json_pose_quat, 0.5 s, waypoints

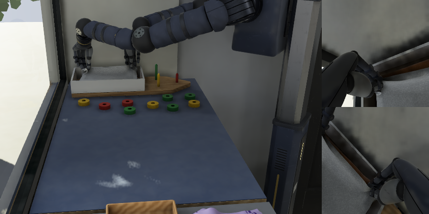R 598 113 1033, 1 2 -100, 84 -55 0, 0, tips 11 37 124, 23 50 126, 5 54 126, -12 47 122, -28 49 109. L 739 232 1033, -1 -2 -100, -81 59 0, 0, tips 17 -38 125, 21 -50 126, 3 -50 125, -12 -47 122, -28 -49 110. Base. Camera -416 1414 1544, 50 -77 -40, -84 -55 1
{"right": {"position": [0.598, 0.113, 1.033], "rotation": [0.005, -0.880, -0.474, -0.009], "gripper": 0.000, "thumb": [0.011, 0.037, 0.124], "index": [0.023, 0.050, 0.126], "middle": [0.005, 0.054, 0.126], "ring": [-0.012, 0.047, 0.122], "little": [-0.028, 0.049, 0.109]}, "left": {"position": [0.739, 0.232, 1.033], "rotation": [0.010, 0.455, -0.890, 0.004], "gripper": 0.000, "thumb": [0.017, -0.038, 0.125], "index": [0.021, -0.050, 0.126], "middle": [0.003, -0.050, 0.125], "ring": [-0.012, -0.047, 0.122], "little": [-0.028, -0.049, 0.110]}, "base": [0.000, 0.000, 0.000]}

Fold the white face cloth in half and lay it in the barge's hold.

{"right": {"position": [0.606, 0.104, 1.023], "rotation": [0.005, -0.882, -0.471, -0.010], "thumb": [0.019, 0.069, 0.110], "index": [0.019, 0.033, 0.118], "middle": [0.005, 0.045, 0.122], "ring": [-0.012, 0.048, 0.122]}, "left": {"position": [0.747, 0.224, 1.022], "rotation": [0.009, 0.455, -0.891, 0.004], "thumb": [0.019, -0.069, 0.110], "index": [0.019, -0.032, 0.117], "middle": [0.004, -0.043, 0.121]}}
